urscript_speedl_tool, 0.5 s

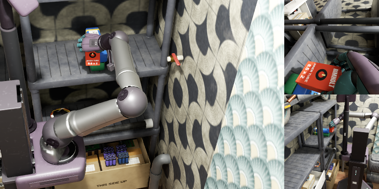R -145 1091 1464, -3 68 74, -100 0 -4, 59, tips 15 6 124, 21 80 126, 4 81 125, -12 82 121, -28 90 109. Camera 1706, 5 67 74, 100 -7 0

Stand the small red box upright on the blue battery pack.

speedl(in_tool([-0.179, -0.023, 0.116, 0.05, 0.00, 0.05]), a=5)
rq_move(136)
set_thumb([0.000, 0.000, 0.000])
set_index([0.000, 0.000, 0.000])
set_middle([0.000, 0.000, 0.000])
set_ring([0.000, 0.000, 0.000])
set_little([0.000, 0.000, 0.000])
